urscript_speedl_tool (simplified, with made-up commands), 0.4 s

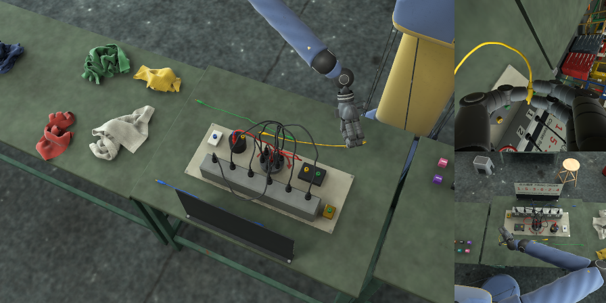R 331 1592 848, 13 69 -72, 18 -72 -66, 5, tips 0 -16 158, 15 13 159, -15 12 160. Base. Camera 2623, -8 88 47, 100 9 0

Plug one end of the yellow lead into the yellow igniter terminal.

speedl(in_tool([-0.136, -0.064, -0.011, -0.50, 0.04, 1.33]), a=5)
rq_move(253)
set_thumb([0.000, 0.000, 0.000])
set_index([0.000, 0.000, 0.000])
set_middle([0.000, 0.000, 0.000])
set_base([0.000, 0.000, 0.000])
